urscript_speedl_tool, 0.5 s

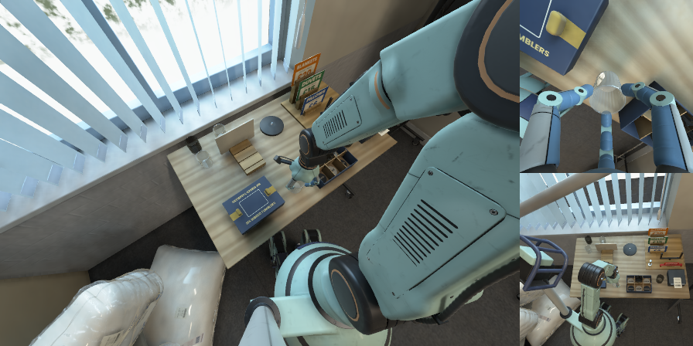R 142 603 243, 0 100 -2, 74 1 67, 48, tips 0 -30 146, 28 16 146, -29 17 146. Base. Camera 690, 0 91 42, 100 0 0

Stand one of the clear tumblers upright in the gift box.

speedl(in_tool([-0.011, 0.054, -0.152, 0.00, 0.00, 0.14]), a=5)
rq_move(196)
set_thumb([0.000, 0.000, 0.000])
set_index([0.000, 0.000, 0.000])
set_middle([0.000, 0.000, 0.000])
set_base([0.000, 0.000, 0.000])
